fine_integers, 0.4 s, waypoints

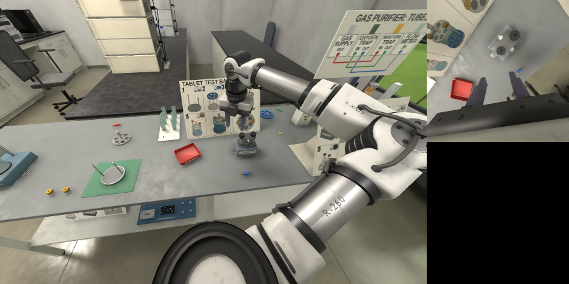R 699 -71 195, 2 -8 -100, -42 -91 6, 49. Base. Camera 250 2 558, 70 2 -72, 3 -100 0
69876,-7125,19473,29959,-6554,628,4901,0,0,0

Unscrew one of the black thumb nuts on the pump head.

73206,-11223,15873,27458,-15294,19,4401,-2,-86,1
